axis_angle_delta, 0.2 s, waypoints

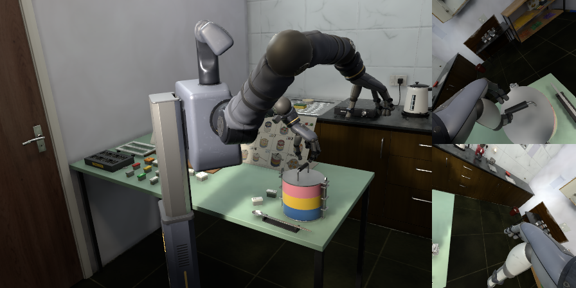R 463 -270 464, 0 0 -100, 100 0 0, 96, tips 15 -12 123, 21 106 124, 4 106 125, -13 107 122, -28 104 102. L 407 -13 234, -2 0 -100, -69 72 1, 26, tips 15 -26 124, 23 -67 125, 6 -67 125, -10 -42 64, -22 -39 59. Base. Camera -227 -1161 764, 22 92 -33, 96 -26 -7

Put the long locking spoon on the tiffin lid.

right position: 0.0 0.0 0.0; thumb: 0.0 0.0 0.0
left position: 1.5 0.9 0.5; rotation: 0.00 0.00 1.00 9.5; thumb: 0.0 -0.1 0.0; index: 0.0 0.0 0.0; middle: 0.0 0.0 0.0; ring: 0.0 0.1 0.1; little: 0.0 0.0 0.0
base: 0.0 0.0 0.0
